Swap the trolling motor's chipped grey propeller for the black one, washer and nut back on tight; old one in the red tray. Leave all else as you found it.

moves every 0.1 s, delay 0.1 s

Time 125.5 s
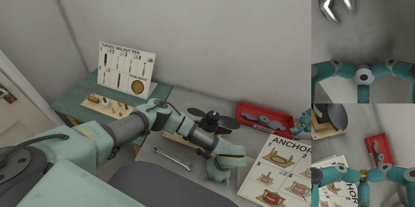C548 R607589308502578562593476527011t500487632i513507633m489507631e642543211 L562672297500600500522500598024t500521631i517490631m483491631e500595325 E525548

L497429501502500487500
L497424504504500482500
L496423509504500477500
L497425519504500476500
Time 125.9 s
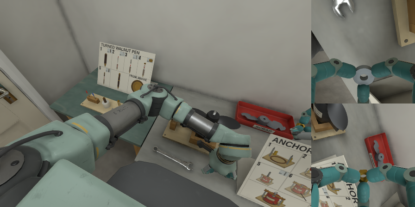C548 R607589308502578562593476527011t500486632i513507633m489507632e642543211 L562650298513599502522495597024t500521631i517490631m483491631e495585333 E525548

L497429529503500478500
L499436541
L501445552500500499500
Ri495497496m503495497 L503456561499500512500
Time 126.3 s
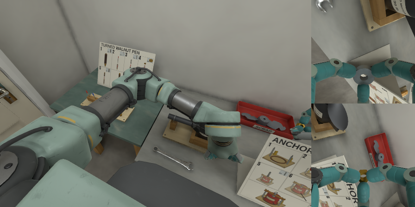C548 R608589308502578562593476527011t500486632i513507633m489507631e642543211 L563627306536593506519486597024t500521631i517490631m483491631e483575342 E525548

L504466566497500523500
L504475566495500527500
L504483565495500525500
L502492558496500520500
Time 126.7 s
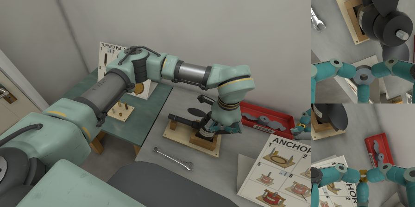C548 R608589308502578562593476527011t500486632i513507632m488506632e642543211 L564616324522597505521490597024t500521631i517490631m483491631e485559344 E525548

L500503542498500512500
L498510524
hold
L498505502
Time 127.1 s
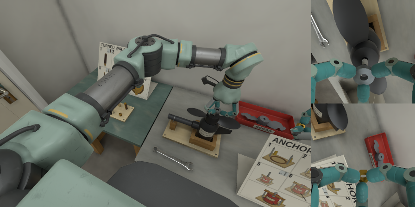C548 R607589308502578562593476527011t500486632i513507632m488505631e642543211 L564614342500600499522500597024t500521631i517490631m483491631e492552341 E525548

hold
hold
Rm505498498
hold
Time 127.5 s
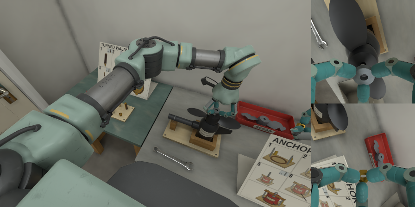C548 R608589308502578562593476527011t500486632i513507632m488505631e642543211 L564616343500600500522500598024t500521631i517490631m483491631e493553341 E525548

hold
hold
L497498498499500498500
hold
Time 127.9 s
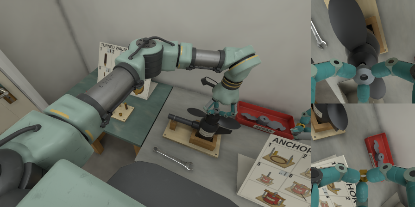C548 R608589308502578562593476527011t500486632i513507632m488505632e642543211 L564616343500600500522500598024t500521631i517490631m483491631e493553341 E525548

L497499498499500498500
Li493506495
L498502499
L498504499
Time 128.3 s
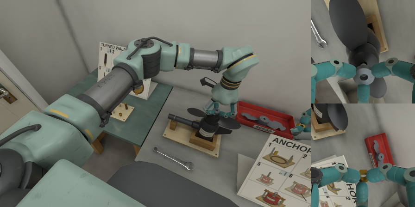C548 R608589308502578562593476527011t500486632i513507632m488505632e642543211 L564616343502600499522501597024t500521631i517490631m483491631e492553341 E525548

L498505499
L498506499
Ri495496496m505499496 L498505499
L498506499
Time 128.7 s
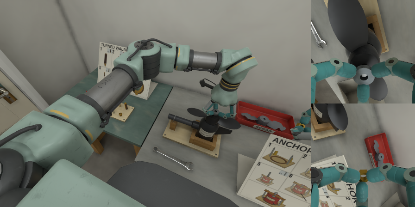C548 R608589308502578562593476527011t500486632i513507632m488505632e642543211 L563618343502600499522501597024t500522631i517491631m483491631e491555341 E525548

L498506499
L498506499
L498506499
L499504500
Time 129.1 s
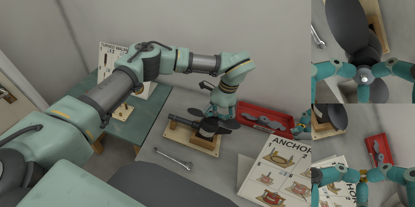C548 R608589308502578562593476527012t500487632i513507632m488505632e642543211 L563620342502600499522501597024t500522631i517491631m483491631e491556341 E525548

L499503500
hold
hold
hold
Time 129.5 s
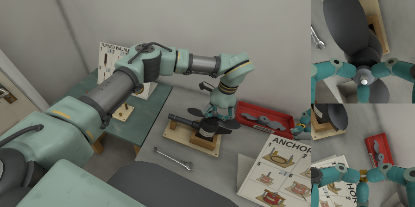C548 R608589308502578562593476527011t500486632i513507632m488506631e642543211 L564622343502600499522501598024t500521631i517491631m484491631e492557341 E525548

L498499499
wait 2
Lt500495498i493504497m507504496
L498498499t500498499i497502498m503502498
L498497499t500501500i501500500m499500500
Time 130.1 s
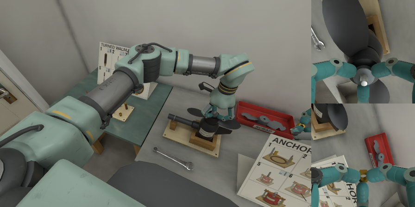C548 R608589308502578562593476527011t500486632i513507632m488506631e642543211 L564622343502600499522500598024t500521631i517491631m484491631e492557341 E525548

R497499500 L498495499t500502500i502499500m499499500
R490502506499500500500 L498486499t500503500i502499500m498498500
R480506514497499500500 L496476499500500499500t500504500i503498500m497498500
R466512526493496500500 L485474496500501496500t500504500i504497500m494497500
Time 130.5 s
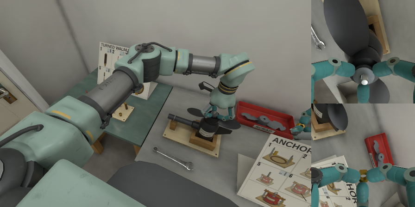C548 R607589308502578562593476527011t500486632i513507632m488506631e642543211 L563621343502600499522501598028t500524632i519490631m482490631e491556341 E525548

R456516535489493500500 L471480493501501492500t500503501i504497501m495497501e460499516
R453517538487490501500e486490574 L457495490504503485500e435518520
R455516535489489501500 L450509489506504478500
R459514531490488502500 L447518488508505473500
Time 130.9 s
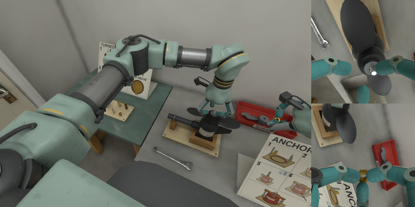C548 R595594318498584554591479535011t500486632i513507632m488506631e639540232 L557613341509600501523497597038t500528632i523487632m477487632e480554346 E525548

R458516531488487500500 L442525485511507470500
R456519534484486498500 L436532481515509469500
R456520537478487495500 L431536478516512478500
R457520537473489492500 L428538478514513491500
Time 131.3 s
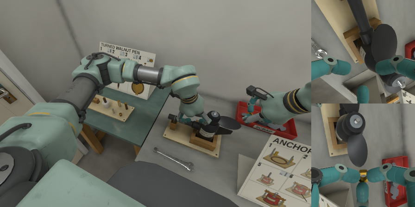C548 R582600328491591541585486551011t500486632i513507632m488506631e633538251 L540622337540591510526478594039t500528633i524486632m476486632e448571348 E525548

R459522534472491491500 L430539479508513511500
R462525531473493491500 L432541482502513527500
R471526522481495493500 L437543483497511534500
R483524513489498496500 L441545484494510533500e504490504
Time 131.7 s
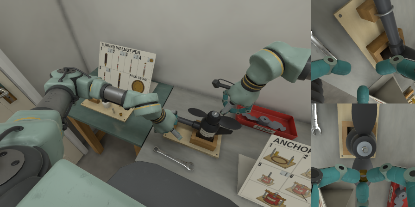C548 R569608339497599510578496563011t500486632i513507632m488506631e614535278 L518635331541590515540467586039t500528633i524486632m476486632e427577342 E525548

R493516504496499498500 L453543486494507524500
L468537489495504515500
L482525493
L492513496499500503500
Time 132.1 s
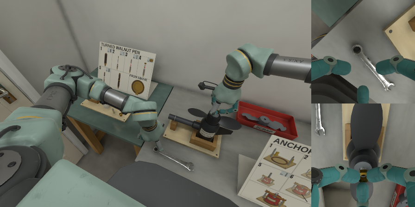C549 R564615342500600500576500565011t500486632i513507632m488506631e604538286 L500650326514599507555487583039t500528633i524486632m476486632e426576342 E525548

hold
hold
hold
hold
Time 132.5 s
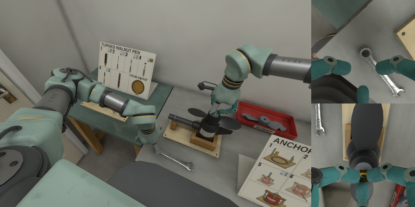C548 R564615342500600500576500565011t500486632i513507632m488506631e604538286 L498654326511599505555489583039t500528633i524486632m476486632e426577342 E525548

hold
R501499498
R502499499t500503498i494495495m505499498 L502498498
hold
R502499499
R501499498 L502499498
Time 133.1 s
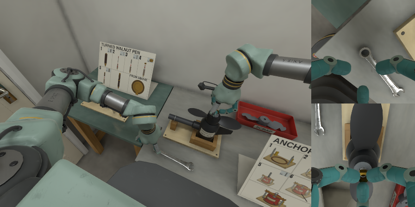C548 R565615343500600500576500565011t500486632i513507632m488506632e604539286 L498653326511599506555489583039t500528633i524486632m476486632e427577342 E525548

hold
hold
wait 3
R500500498t500504498i494496496m504497497
R500502498
